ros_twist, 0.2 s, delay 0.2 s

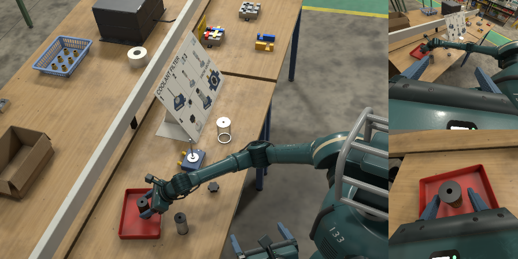R 709 -221 62, 73 0 -68, 1 -100 0, 66. L 319 82 435, 28 -86 -44, -96 -29 -3, 110. Base. Camera 355 577 1390, 11 -66 -75, -99 -6 -9

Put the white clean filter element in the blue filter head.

right_twist: {linear: {x: -0.194, y: 0.036, z: 0.088}, angular: {x: -0.01, y: 0.06, z: 0.26}}
right_gripper: {position: 0.066}
left_twist: {linear: {x: 0.000, y: 0.000, z: 0.000}, angular: {x: 0.00, y: 0.00, z: 0.00}}
left_gripper: {position: 0.110}
cmd_vel: {linear: {x: 0.000, y: 0.000}, angular: {z: 0.00}}
